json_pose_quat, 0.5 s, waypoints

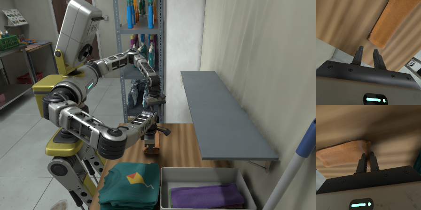R 399 -85 885, 1 15 -99, 0 -99 -15, 11. L 420 158 944, 6 -16 -99, -94 -35 0, 30. Base. Camera 462 -931 1559, -3 89 -45, 100 3 -1
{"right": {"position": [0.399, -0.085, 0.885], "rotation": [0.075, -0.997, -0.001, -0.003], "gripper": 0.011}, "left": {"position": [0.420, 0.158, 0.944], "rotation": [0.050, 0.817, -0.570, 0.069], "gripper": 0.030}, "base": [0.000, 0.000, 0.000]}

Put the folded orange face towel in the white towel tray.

{"right": {"position": [0.398, -0.070, 0.955], "rotation": [-0.003, -1.000, -0.019, -0.002], "gripper": 0.007}, "left": {"position": [0.420, 0.158, 0.943]}}
